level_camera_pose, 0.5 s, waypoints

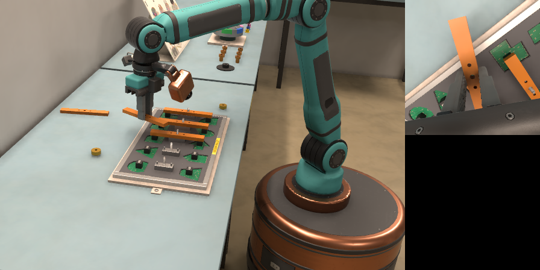R -128 568 1259, 0 100 0, 56 0 83, 19. Camera 647, 3 44 90, 100 -6 0
R468642565500600500556500583019

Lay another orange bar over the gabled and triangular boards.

R486640538501600500520499598000
